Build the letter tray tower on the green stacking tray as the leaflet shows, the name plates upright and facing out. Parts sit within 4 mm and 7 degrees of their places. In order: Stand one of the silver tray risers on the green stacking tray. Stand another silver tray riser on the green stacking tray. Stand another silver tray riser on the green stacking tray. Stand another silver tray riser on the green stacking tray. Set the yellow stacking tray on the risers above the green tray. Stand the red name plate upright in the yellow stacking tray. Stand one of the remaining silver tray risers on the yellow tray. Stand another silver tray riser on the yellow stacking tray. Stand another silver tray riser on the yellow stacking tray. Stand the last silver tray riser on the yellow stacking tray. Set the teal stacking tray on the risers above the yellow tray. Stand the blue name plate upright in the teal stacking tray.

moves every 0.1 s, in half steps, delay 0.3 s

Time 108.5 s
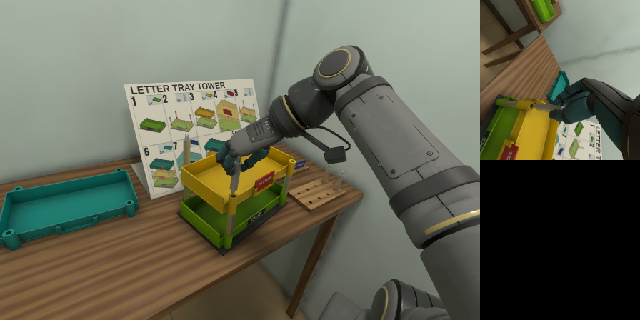C530 R506555341488589544406504467009t512530605i518552605m503550603e557543264

R500510502
R500512502
R500512502
R500512502
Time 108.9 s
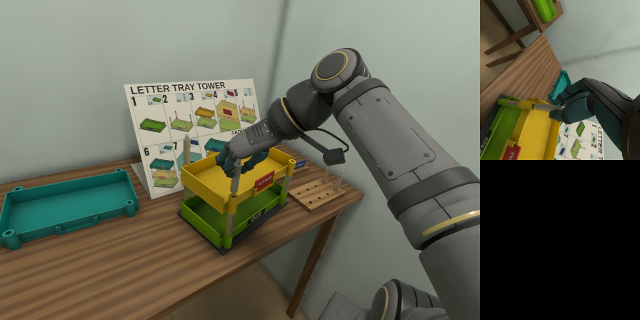C530 R506556341490589544406505468009t512530605i518552605m503550603e557543264

R500512502
hold
hold
hold
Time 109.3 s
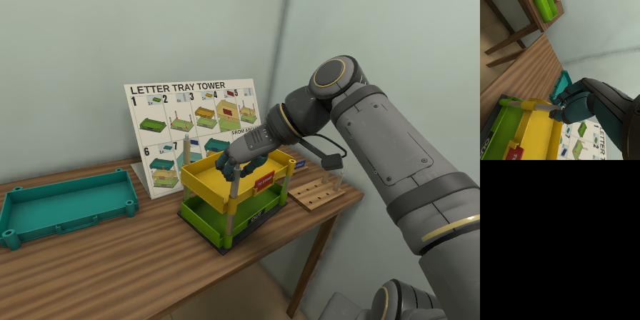C530 R506558341490589544406505468009t512530605i518552605m503550603e557543263

Rt500504499i500499500m500498499
Rt500501500i500499500m500499500
Rt500499500i500501500m500501500
R500496502t500498500i500502500m500502500
R500478502t500498500i500503500m500503500e493498507
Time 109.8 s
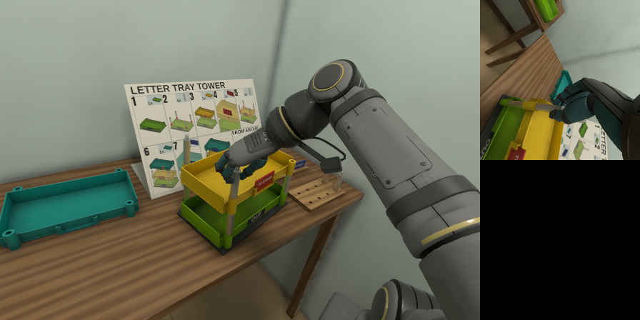C530 R507559341490589544406505468009t512530605i518552605m503551603e557543263

R500456502t500497500i500503500m500503500
R499430504t500492499i500505500m501506501
R501418504t500493499i501504500
R514428514502504500500t500495499i501502500m502502501e500480530
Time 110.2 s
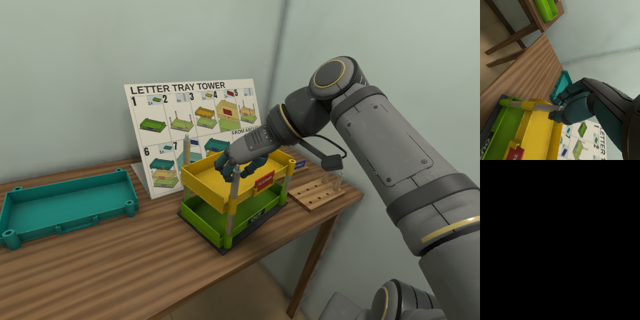C530 R507558341490589544406505468013t512528605i518554605m503553604e557543263

R532454526502508502500e497488521
R557488544505514503500i501499500e497498508
R577516558505518503500t501500500m501500500e498500500
R591534568507522503500e498502498
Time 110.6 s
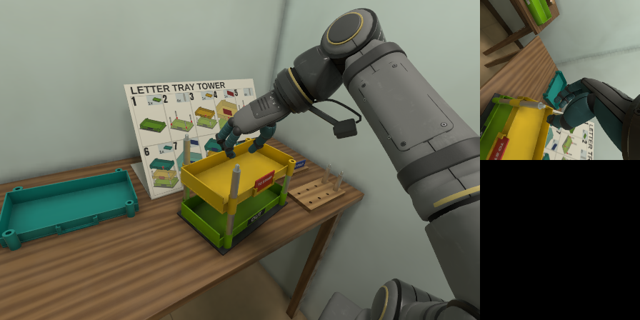C530 R508545342490589544405505469025t512521604i519558605m504558605e557540268

R595542571507524503500e496500501
R597544573507526505500e497498507
R597544573507526505500e496496513
R597546573507524503500e497490521
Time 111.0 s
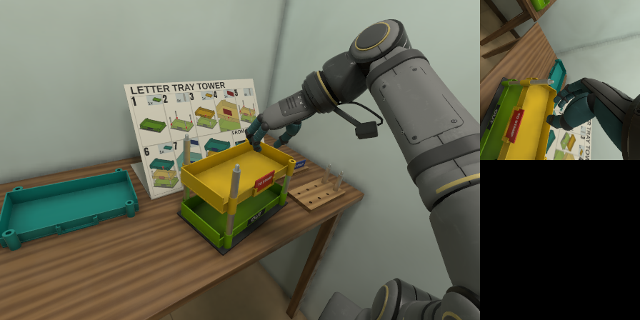C530 R521547352493587548402504479024t513520604i520557605m506557605e557539269

R597546573507524503500e500486526
R597546573504524501500e505482534
R597544571504524501500e510478541
R597544573502524500500e515476546
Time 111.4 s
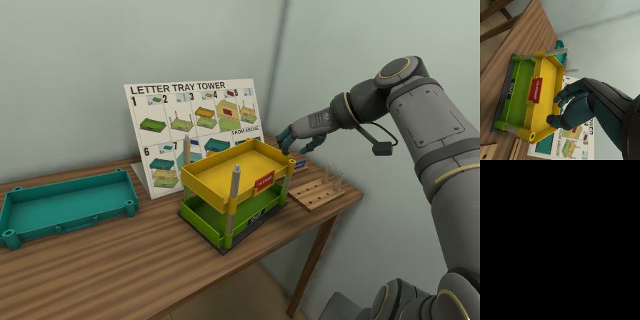C530 R538555365498585552400501494024t513520604i520557605m506557605e556538271

R595544573500524500500e522472551
R595544573500526498500e528472557
R595544573500526498500e535472560
R595544573500526498500e541474561
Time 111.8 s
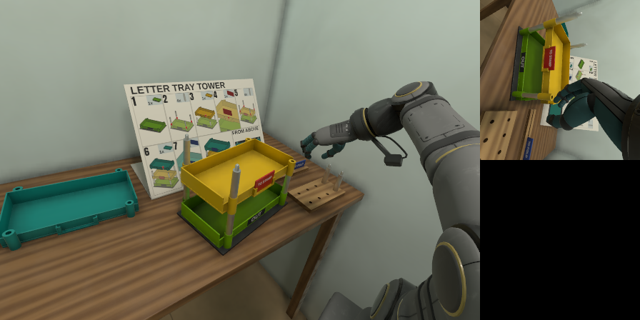C530 R556563378504584554400500509024t513520604i520557605m506557605e558535278

R595544573500524500500e550478564
R591546572500522500500e553482563
R584548567500522500500
R562546550500516498500
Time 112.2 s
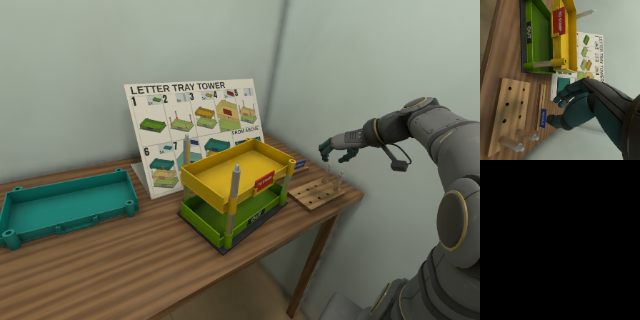C530 R573571390513585551403500524024t513520604i520557605m506557605e564529288

R539538531502512498500
R516524516
hold
R500502502500500500500
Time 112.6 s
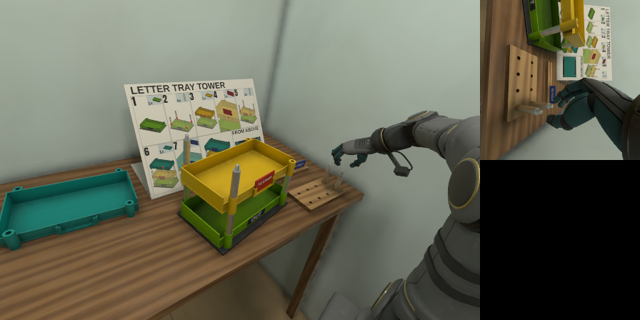C530 R587580401518585549406500535024t513520604i520557605m506557605e573527299

R498500500
hold
R498502502
R496514503
R496528501
R496544501
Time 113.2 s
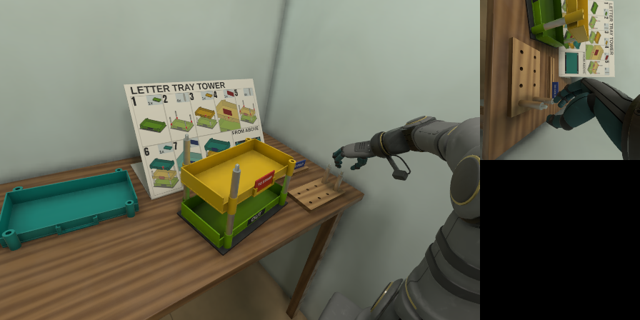C530 R588582402520585549407500536024t513520604i520557605m506557605e575527300

R498552500
R500548500
R500538500
R500522500
